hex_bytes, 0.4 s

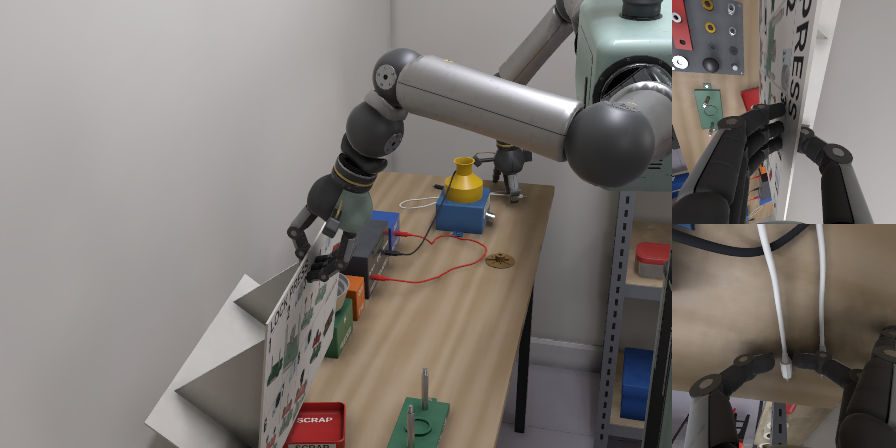R 418 1052 2241, 10 100 2, -3 -1 100, 18, tips 0 -19 129, 23 102 130, 0 17 129, -23 103 129. L -58 657 1203, -40 91 11, -88 -41 22, 0, tips 0 9 144, 23 -7 146, 0 -7 146, -23 -7 146. Base. Camera 1056, -2 44 90, 100 4 0

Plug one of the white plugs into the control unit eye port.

8057FA8037F9801801DC48008008008008067FB8007FE814800800800803801803800800800FFF800800800800800800800800800800800800800800800
